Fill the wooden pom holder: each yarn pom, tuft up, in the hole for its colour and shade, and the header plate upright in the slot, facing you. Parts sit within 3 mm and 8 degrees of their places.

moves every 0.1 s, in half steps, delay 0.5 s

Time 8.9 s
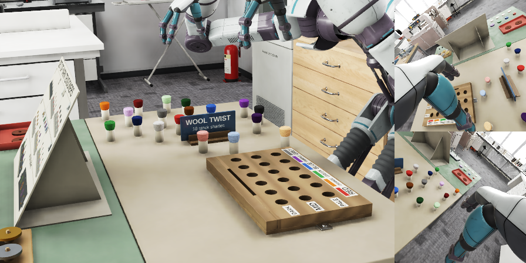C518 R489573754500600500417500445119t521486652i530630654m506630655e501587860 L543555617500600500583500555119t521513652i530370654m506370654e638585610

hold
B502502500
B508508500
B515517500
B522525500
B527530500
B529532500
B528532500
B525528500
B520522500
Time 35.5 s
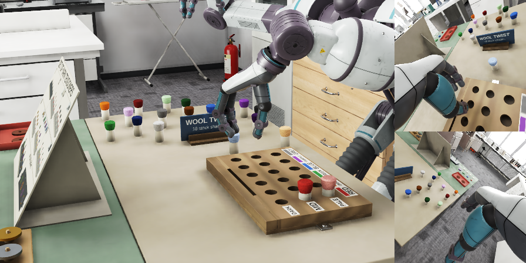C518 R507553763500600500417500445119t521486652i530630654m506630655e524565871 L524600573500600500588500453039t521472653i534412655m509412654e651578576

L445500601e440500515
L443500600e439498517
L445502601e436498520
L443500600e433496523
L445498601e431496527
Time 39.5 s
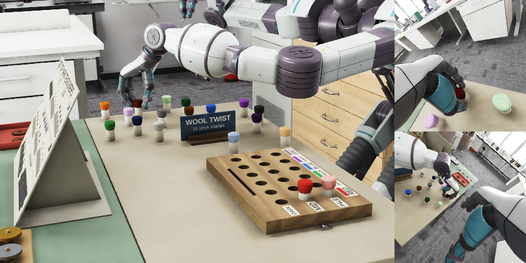C518 R507553763500600500417500445119t521486652i530630654m506630655e524565871 L451618706500600500588500453026t521465653i534419655m509419654e566580628

L501474498t501490498i499501499m499504499e499480497
L502448494t501491498i499500499m500503499e500466496
L510422480t501494498e505456487
L518410464t501494499i500503499m500503499e513456477
L529416438m500504499e530460458
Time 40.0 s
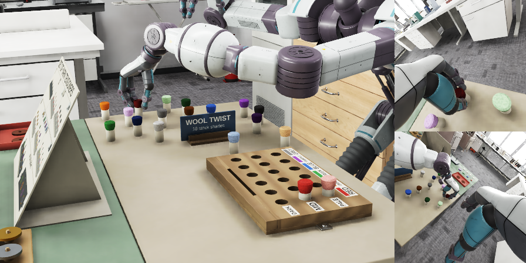C518 R507553763500600500417500445119t521486652i530630654m506630655e524565871 L451618706500600500588500453020t521465654i534425655m509423655e566580628

L539434419t500493499i499504499
L545458402t500492498m500504498
L548476396t500491498i499504499m499505498
L549492393e565506433
L552498391t501490497e569506435
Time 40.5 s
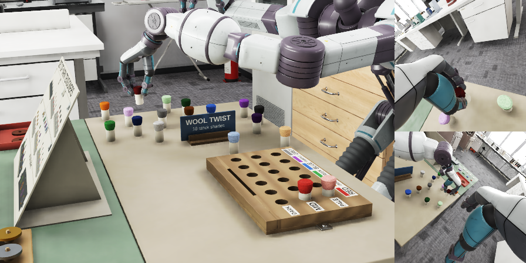C518 R507553763500600500417500445119t521486652i530630654m506630655e524565871 L453604702499600500588501453018t522462653i534424655m509423655e567572625

L552500391e569508439
L551502393e567510445
L549502393e567510449
L551502393e569510452
L551500393e569508456
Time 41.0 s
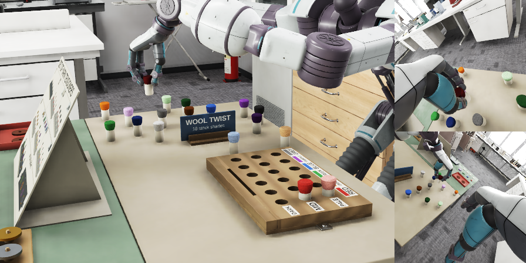C518 R507553763500600500417500445119t521486652i530630654m506630655e524565871 L464593679499600500588501453017t521462653i534424655m509424654e581570609

L551500393e568506460
L549498393e565506466
L551502393e565506468
L551500393e566504470
L549500393e560504474
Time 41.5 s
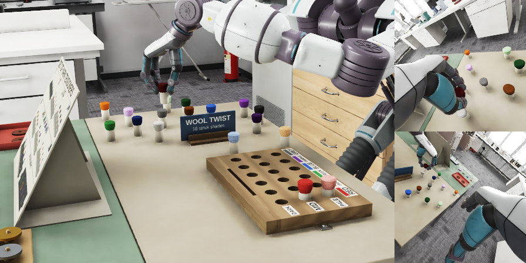C518 R507553763500600500417500445119t521486652i530630654m506630655e524565871 L477593651499600500588501453017t522461653i534424655m508424655e599572595

L549498393e558504478
L550500395e555504481
L551500393t500491498e552500482
L551502393e549500485
L551502393e544500487
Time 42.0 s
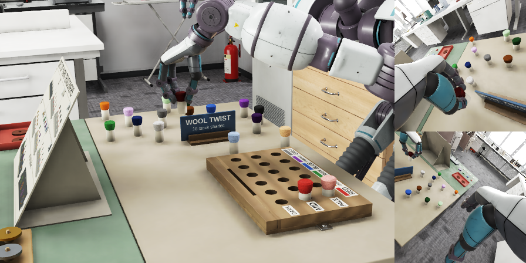C518 R507553763500600500417500445119t521486652i530630654m506630655e524565871 L490593624499600500588501453017t522461653i534424655m508424655e617574585

L550498395e539500490
L551500393e536496491
L549500393e529494492
L551500393e526492493
L550500395e521494495
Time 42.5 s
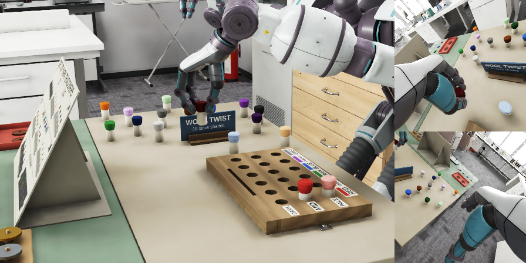C518 R507553763500600500417500445119t521486652i530630654m506630655e524565871 L503593596499600500588501453017t521461653i534424655m508424655e631575580

L551498393e519490497
L551500393e510490497
L551502393e503490499
L548504394e497486501
L548510394
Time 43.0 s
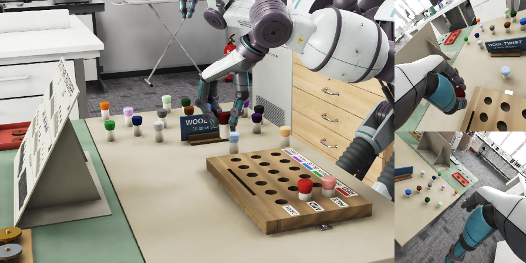C518 R507553763500600500417500445119t521486652i530630654m506630655e524565871 L516593569500600501588501453017t521461653i534424655m508424655e640575578

L550518397
L545536408
L535550422
L523558449
L510552476
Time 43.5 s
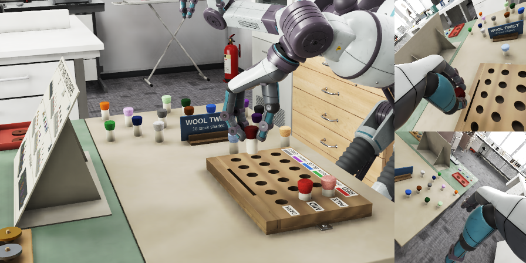C518 R507553763500600500417500445119t521486652i530630654m506630655e524565871 L529593541499600501588501453017t521461653i534424655m508424655e642572577

L502534494
hold
L499500502
hold
hold
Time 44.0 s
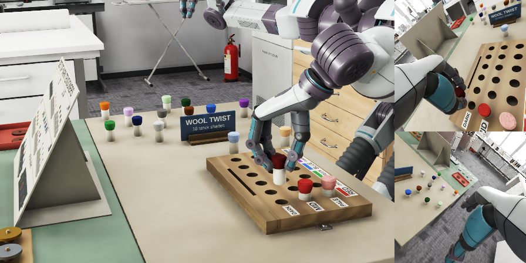C518 R507553763500600500417500445119t521486652i530630654m506630655e524565871 L539603519499600502588501453017t521461653i534424655m508424655e638572578

hold
L498506499
L497514501e503498499
L497520501e504502500
L498518499
